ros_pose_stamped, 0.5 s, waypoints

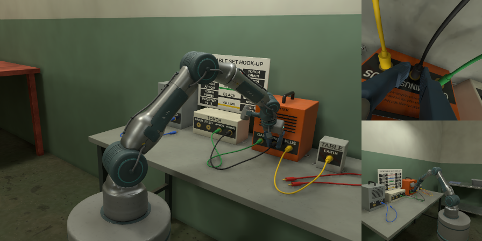R 672 -346 918, 51 -3 -86, 7 100 1, 27. Base. Camera -656 -577 1405, 84 45 -29, 48 -88 2
pose: {position: {x: 0.6717, y: -0.3463, z: 0.9176}, orientation: {x: 0.035, y: 0.964, z: -0.006, w: 0.263}}
gripper: {position: 0.0269}
base: {forward: 0.0000, left: 0.0000, turn_left: 0.000}

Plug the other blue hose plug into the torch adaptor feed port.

pose: {position: {x: 0.6303, y: -0.2871, z: 0.9692}, orientation: {x: 0.060, y: 0.963, z: -0.008, w: 0.263}}
gripper: {position: 0.0331}
base: {forward: -0.0002, left: 0.0000, turn_left: 0.000}
